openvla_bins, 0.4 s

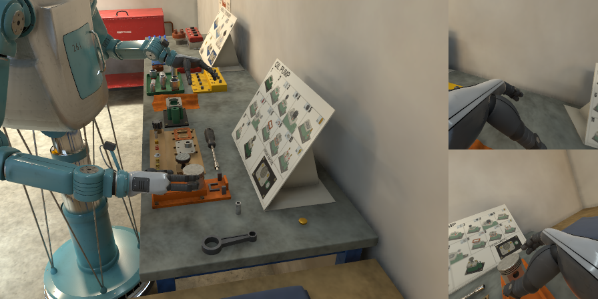R -109 69 910, 60 -5 80, 80 16 -59, 76, tips 15 2 125, 21 92 125, 4 92 125. L -84 -272 1380, 51 81 -28, -79 32 -53, 96, tips 15 12 123, 21 -106 124, 4 -106 125. Base. Camera 588, -1 -86 -50

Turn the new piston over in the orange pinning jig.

129 133 131 152 159 158 200 128 128 128 128 128 128 128 128 128 128 128 128 128 128 128 255 128 128 128 128 128 128 128 128 128 128 128 128
